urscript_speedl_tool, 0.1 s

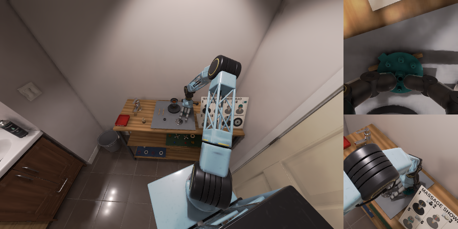R 157 870 843, 0 100 0, -39 0 -92, 9, tips 0 -18 158, 30 121 160, 0 14 160, -30 121 160. Camera 908, 0 73 68, 100 0 0

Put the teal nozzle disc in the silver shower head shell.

speedl(in_tool([0.000, 0.000, 0.000, 0.00, 0.00, 0.00]), a=5)
rq_move(250)
set_thumb([0.000, -0.013, 0.001])
set_index([0.000, 0.000, 0.000])
set_middle([0.000, 0.000, 0.000])
set_ring([0.000, 0.000, 0.000])
